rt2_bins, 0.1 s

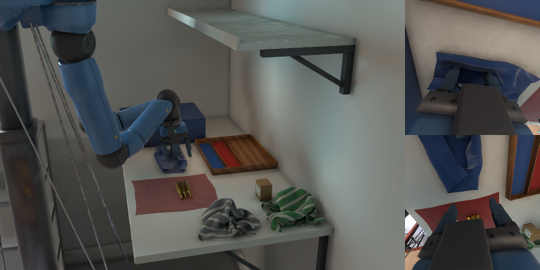R 412 51 80, 14 -2 -99, 99 -8 14, 76. L 441 223 16, 4 0 -100, -8 -100 0, 58. Base. Camera 71 -1374 709, 28 90 -35, 95 -30 -1

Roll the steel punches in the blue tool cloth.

0 128 128 128 128 128 128 48 133 124 128 129 128 128 81 128 128 128
